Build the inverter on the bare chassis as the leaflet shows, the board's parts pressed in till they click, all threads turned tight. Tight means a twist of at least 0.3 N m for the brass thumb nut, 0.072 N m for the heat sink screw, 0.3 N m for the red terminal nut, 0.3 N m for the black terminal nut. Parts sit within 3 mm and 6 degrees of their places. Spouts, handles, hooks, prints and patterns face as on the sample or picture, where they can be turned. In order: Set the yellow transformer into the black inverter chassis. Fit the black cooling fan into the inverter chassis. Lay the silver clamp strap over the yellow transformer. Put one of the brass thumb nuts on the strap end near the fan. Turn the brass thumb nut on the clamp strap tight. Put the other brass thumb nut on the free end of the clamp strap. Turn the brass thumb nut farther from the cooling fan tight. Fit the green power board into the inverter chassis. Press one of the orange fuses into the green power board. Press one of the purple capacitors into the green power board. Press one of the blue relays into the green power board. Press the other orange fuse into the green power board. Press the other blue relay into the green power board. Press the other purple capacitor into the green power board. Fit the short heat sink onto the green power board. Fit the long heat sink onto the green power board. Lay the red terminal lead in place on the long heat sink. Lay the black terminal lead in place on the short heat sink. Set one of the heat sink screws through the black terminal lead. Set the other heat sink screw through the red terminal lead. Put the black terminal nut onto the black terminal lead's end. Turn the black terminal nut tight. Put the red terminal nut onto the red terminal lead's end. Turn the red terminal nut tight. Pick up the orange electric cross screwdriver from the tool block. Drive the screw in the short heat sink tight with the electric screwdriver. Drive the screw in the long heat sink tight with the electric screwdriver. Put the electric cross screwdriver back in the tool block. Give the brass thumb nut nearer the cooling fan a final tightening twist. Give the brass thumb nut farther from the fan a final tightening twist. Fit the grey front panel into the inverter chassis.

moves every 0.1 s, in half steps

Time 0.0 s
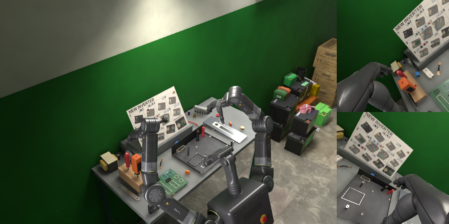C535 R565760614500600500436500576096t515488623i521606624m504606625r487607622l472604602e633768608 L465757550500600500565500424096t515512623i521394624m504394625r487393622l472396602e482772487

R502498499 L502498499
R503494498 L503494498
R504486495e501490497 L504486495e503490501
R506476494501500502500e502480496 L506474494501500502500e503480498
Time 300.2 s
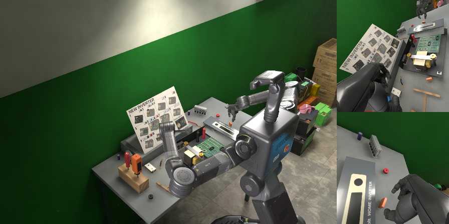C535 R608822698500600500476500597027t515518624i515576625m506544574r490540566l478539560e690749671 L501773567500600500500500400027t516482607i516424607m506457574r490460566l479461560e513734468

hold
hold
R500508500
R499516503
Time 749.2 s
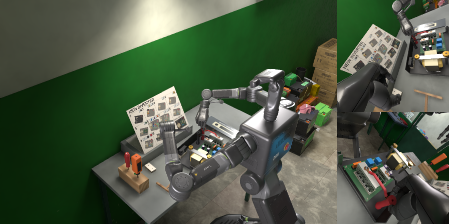C535 R556814657501600500472500404008t508531623i517563625m506545563r490543556l478542551e635759676 L501772569500600500500500400019t515477624i515429625m506457574r490460566l478461559e513745471

R500496500501520502500
R500496500501534502500
R500496500501540502500
R500496500500538500500
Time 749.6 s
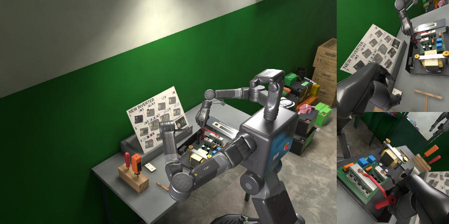C535 R556814657500600500453500412008t510531624i517563625m506545563r490543556l478542551e640759677 L501772569500600500500500400019t515477624i515429625m506457574r490460566l478461559e513745471

R500496500498524501500
Rt517544476i508460477
hold
Rt518544475
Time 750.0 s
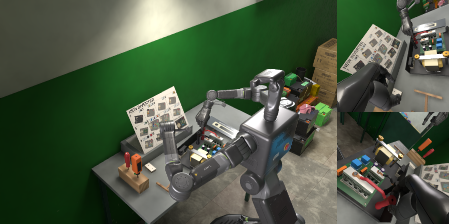C535 R556814657500600499444499417008t509531624i516563625m506545563r490543556l478542551e643759677 L501772569500600500500500400019t515477624i515429625m506457574r490460566l478461559e513745471

R500496500501508502500
R500498500500530500500e523488507
R500498500500544500500
R500496500500532500500t518545474
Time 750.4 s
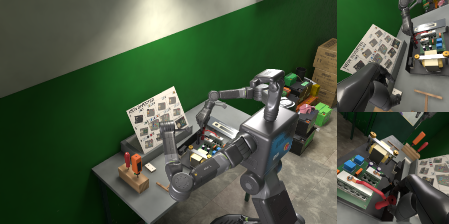C535 R556814657500600500430500428008t510530624i516563625m506545563r490543556l478542551e647758678 L501772569500600500500500400019t515477624i515429625m506457574r490460566l478461559e513745471

hold
hold
R500496500501504502500t520545474
R501496502501514502500
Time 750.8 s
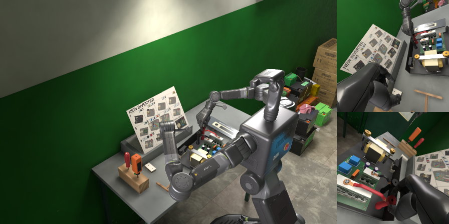C535 R556813657500600500427500432008t510530624i516563625m506545563r490543556l478542551e648757679 L501772569500600500500500400019t515477624i515429625m506457574r490460566l478461559e513745471

R501498502500522500500
R500496500500516500500
hold
Ri509461478
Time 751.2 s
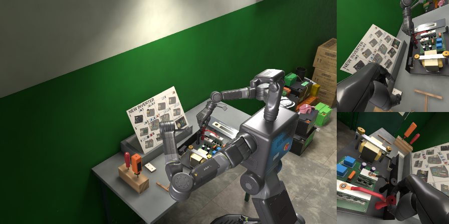C535 R556813657500600500421500439008t510530624i516563625m506545563r490543556l478542551e649757679 L501772569500600500500500400019t515477624i515429625m506457574r490460566l478461559e513745471

hold
Rt516536484i505469485
Rt506513497i501489497
Rt500499500i500501500
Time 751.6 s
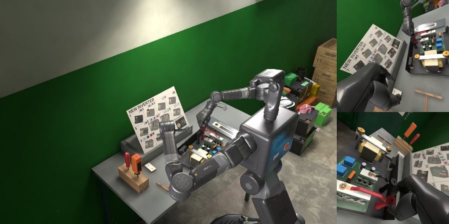C535 R555813657500600500421500439009t510530624i517563625m506545563r490543556l478542551e649757679 L501772569500600500500500400019t515477624i515429625m506457574r490460566l478461559e513745471

R503498501
Rt501499500i500502500
Rt501499500i500502500
Rt502494500i500506500m500500502r500499501l500499501
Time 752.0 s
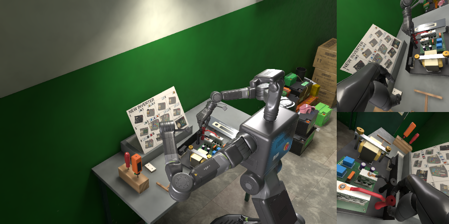C535 R555813657500600500420500440014t510527624i516566625m506545563r490543556l478542551e650757679 L501772569500600500500500400019t515477624i515429625m506457574r490460566l478461559e513745471

Rt504493500i499508500m500499506r500497503
Rt504496500i499505500r500498506l501498505
Rt503500500i499501500m500500506r500499504l501499503
Ri500498500m500500506r500500503l501499506
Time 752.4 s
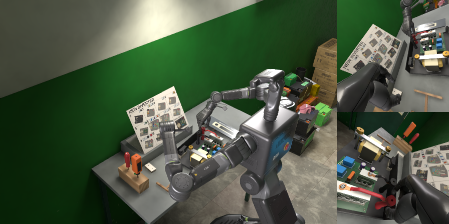C535 R555813657500600500420500440021t514522624i515572625m506544569r490540561l478540555e650757679 L501772569500600500500500400019t515477624i515429625m506457574r490460566l478461559e513745471

Ri500498500r500500502
Rt501501500r500500502l500499504
Rm500500501r500500502
Rm500500501r500500502
Rr500500502
Rr500500502 Lt500504501i500495501m500500505
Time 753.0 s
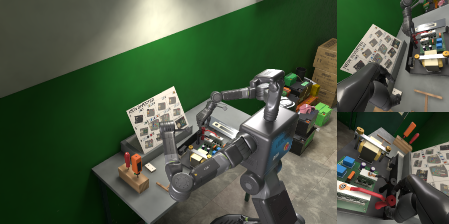C535 R555813657500600500420500440019t515523624i515571625m506543574r490540565l478539559e650757679 L501772569500600500500500400019t515477624i515429625m506457574r490460566l478461559e513745471

Lt499514502i502484502m499496521
Lt500526501i505475501m498474543
Lt500530498i504474498m498451544
Lt500522497i505482497m501443528
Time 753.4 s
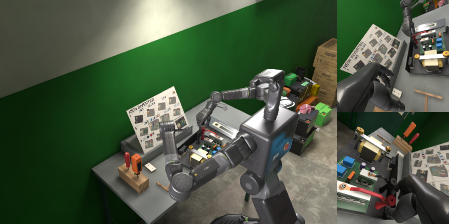C535 R555813657500600500420500440019t515523624i515571625m506543574r490540566l478539559e650757679 L501772569500600500500500400067t515501626i519404627m504434617r490460566l478461559e513745471

Li505490497m502464507
Lt500504499i504496499m502481500
hold
hold
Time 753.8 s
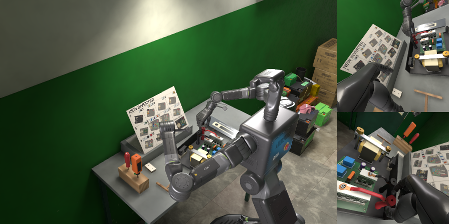C535 R555813657500600500420500440019t515523624i515571625m506543574r490540566l478539559e650757679 L501772569500600500500500400096t515512623i523396625m506396625r490460566l478461559e513745471

R503476501 L485500495500508500500t500497501i500503501m500504500
R506454501 L463502490500518500500t500492501i500510501m500510500
R526440512500506500500 L446504487500528500500t500489501i500512501m500512500
R553440523500514500500 L435504484500534500500t500488501i500511500m500512500
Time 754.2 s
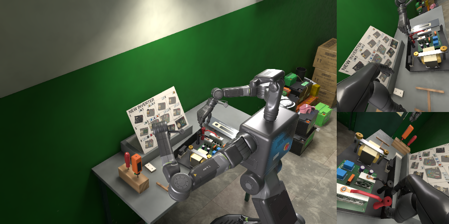C535 R558806658500600500419500441019t515523624i515571625m506543574r490540566l478539559e653754680 L494773567500600500488500401086t515505624i524404626m506403625r490460566l478461559e511747473

R573444536500520500500 L432504482500536500500t500488500i500510500m500512500
R584452541500524500500e592468498 L433504484499536503500t500488500i500510500m500511500
R589456543498526501500e599466491 L433504484499536503500t500496500i500503500m500505500
R589458543497524499500 L432504482498536501500t500496500i500503500m500504500
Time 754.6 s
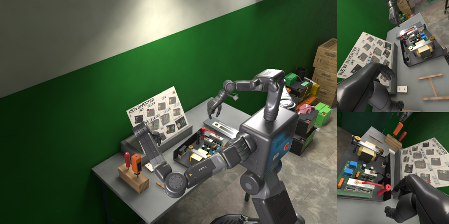C535 R574795667499600500410499456019t515523624i515571625m506543574r490540566l478539559e673747679 L478775563500600501462501407061t515492625i524415626m506416625r490460566l478461559e507755483

R588458541499524498500 L430504483498536501500t500496500
R586456542499524498500 L430504483499536503500t501480498i499509499m500509498r500500498l501499499
R586454542500524500500 L433506484499534503500t500498500i500502500m500501500r500500501l500500501e475486568
R587456544500524500500 L440504484498532501500m500498500r500500501l500500501e476468563
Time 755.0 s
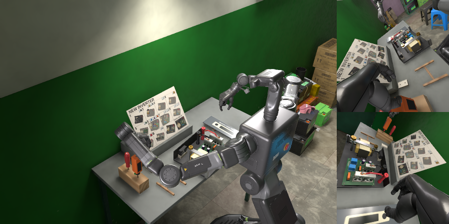C535 R591787675499600500404499471019t515523624i515571625m506543574r490540566l478539559e692742673 L465776560501600501442501419045t516481624i523420625m506421624r490460565l479461559e501755498

R587456544499526498500 L454502487498524501500e483464547
R585458540499524498500 L469500492499516503500t500504500e487472535
R581458538500522500500 L482498495499508503500e493482519
R575462535502520499500
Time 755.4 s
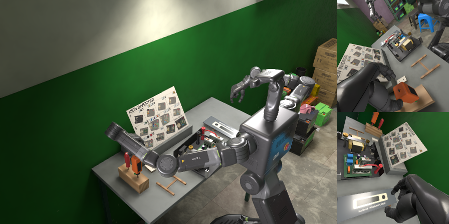C535 R609778684499600500401499489019t515523624i515571625m506543574r490540566l478539559e707739664 L456777558501600501429501429055t515488625i523418626m506418625r490460566l478461560e498749506

R558472527501516497500 L501498497498500501500
R541482519499512498500
R521490510
R507496503500502500500
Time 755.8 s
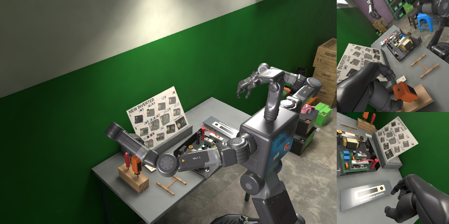C535 R621772689500600500400500500019t515523624i515571625m506543574r490540566l478539559e713738659 L456777558500600500429500430056t515489624i523418626m506417625r490460566l478461560e498749506

hold
L500500500
hold
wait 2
L501498502
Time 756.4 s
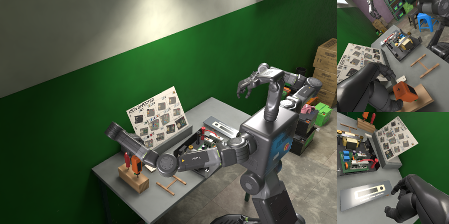C535 R620772689500600500400500500019t515523624i515571625m506543574r490540566l478539559e713738659 L456777558500600500429500430056t515489624i523418626m506417625r490460566l478461560e498749507

hold
L500498500
R500498500
hold
R508498505 L502488499500498500500
R523498514500502500500 L503468501500496500500
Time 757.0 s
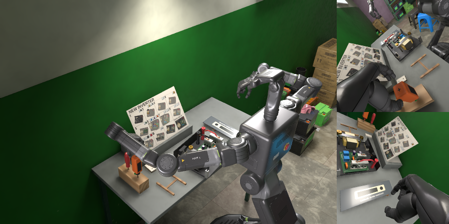C535 R620772689500600500400500500019t515523624i515571625m506543574r490540566l478539559e713738659 L456777558500600500429500429056t515489624i523418626m506417625r490460566l478461560e498749507

R538498523500506500500 L501464502500488500500e499480491
R549498528500508500500 L499476503500474500500e504486473
R545500526500506500500 L498490504500464500500
R536498520500504500500 L498498504500462500500
